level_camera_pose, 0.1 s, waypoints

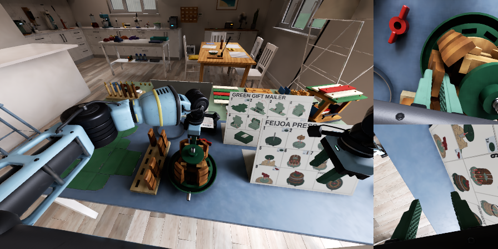R 411 367 188, 1 100 0, 33 0 94, 48. L 34 443 378, 1 100 0, -14 0 -99, 13. Base. Camera 587, 0 67 74, 100 0 0
R603592297501600500533500594048 L509611345501600500486500401013 B500500500

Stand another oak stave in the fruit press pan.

L509611345501600500485500401023
